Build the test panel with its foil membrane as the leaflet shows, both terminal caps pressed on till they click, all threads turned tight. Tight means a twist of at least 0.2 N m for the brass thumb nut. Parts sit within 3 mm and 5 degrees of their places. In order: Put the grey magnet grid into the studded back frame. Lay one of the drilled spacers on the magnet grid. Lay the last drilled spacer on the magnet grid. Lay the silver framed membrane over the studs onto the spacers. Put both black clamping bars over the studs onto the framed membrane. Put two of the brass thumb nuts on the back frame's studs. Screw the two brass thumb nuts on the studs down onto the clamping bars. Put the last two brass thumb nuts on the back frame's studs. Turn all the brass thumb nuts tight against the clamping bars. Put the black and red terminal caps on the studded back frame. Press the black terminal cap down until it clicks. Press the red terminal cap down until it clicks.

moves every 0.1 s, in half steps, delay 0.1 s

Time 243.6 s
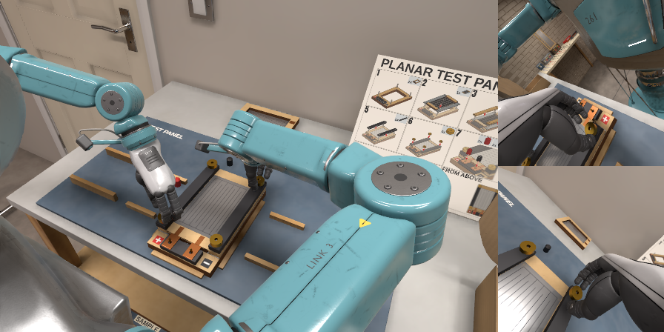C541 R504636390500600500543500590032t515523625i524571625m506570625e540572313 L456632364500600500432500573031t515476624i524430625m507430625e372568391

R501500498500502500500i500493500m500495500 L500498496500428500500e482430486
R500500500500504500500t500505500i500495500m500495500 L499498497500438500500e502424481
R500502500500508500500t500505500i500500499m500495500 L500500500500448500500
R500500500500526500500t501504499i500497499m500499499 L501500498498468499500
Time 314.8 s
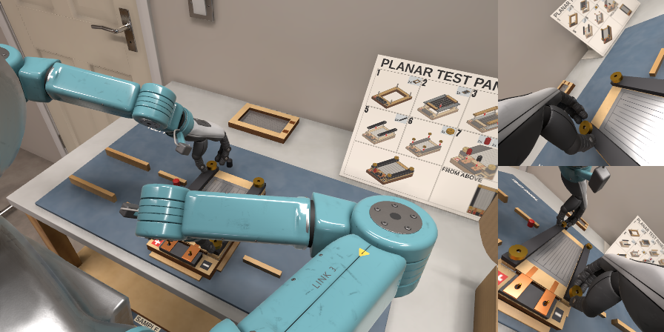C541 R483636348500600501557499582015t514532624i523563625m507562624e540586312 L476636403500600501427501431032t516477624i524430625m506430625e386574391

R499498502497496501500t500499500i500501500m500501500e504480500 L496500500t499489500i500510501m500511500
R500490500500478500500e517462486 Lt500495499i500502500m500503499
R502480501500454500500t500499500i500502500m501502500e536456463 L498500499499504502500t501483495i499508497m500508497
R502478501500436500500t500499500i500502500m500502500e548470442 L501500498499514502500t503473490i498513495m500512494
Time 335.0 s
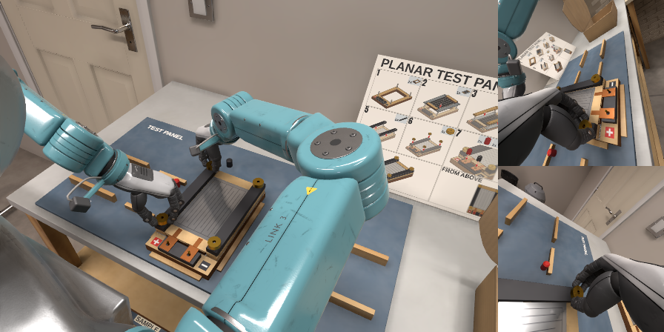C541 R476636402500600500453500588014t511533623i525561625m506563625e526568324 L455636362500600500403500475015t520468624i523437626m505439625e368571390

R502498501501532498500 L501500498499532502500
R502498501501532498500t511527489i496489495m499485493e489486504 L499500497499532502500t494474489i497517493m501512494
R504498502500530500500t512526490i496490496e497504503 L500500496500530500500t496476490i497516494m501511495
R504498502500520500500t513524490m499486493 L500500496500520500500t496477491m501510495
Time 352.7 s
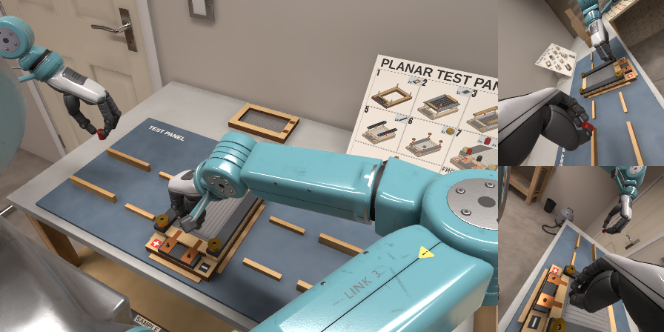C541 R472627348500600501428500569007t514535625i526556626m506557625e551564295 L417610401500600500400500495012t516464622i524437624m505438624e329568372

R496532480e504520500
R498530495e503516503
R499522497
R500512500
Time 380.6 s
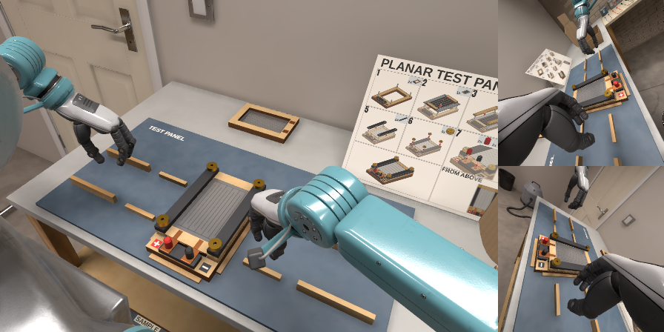C541 R507619335500600500462500592026t515526624i524567626m507567625e560567255 L429613381500600500400500495026t515474625i524433625m507433626e333565375

hold
hold
hold
hold
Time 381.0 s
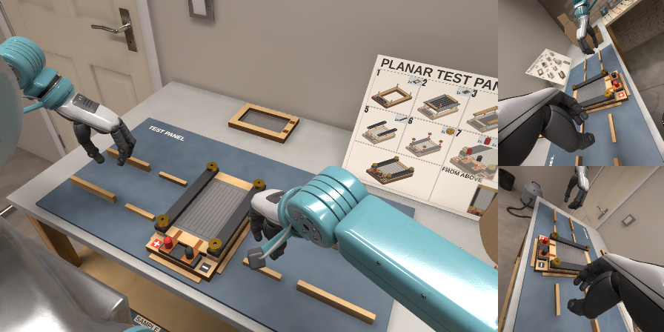C541 R507619335500600500462500592026t515526624i524567626m507567625e560567255 L429613381500600500400500495026t515474625i524433625m507433626e333565375

done
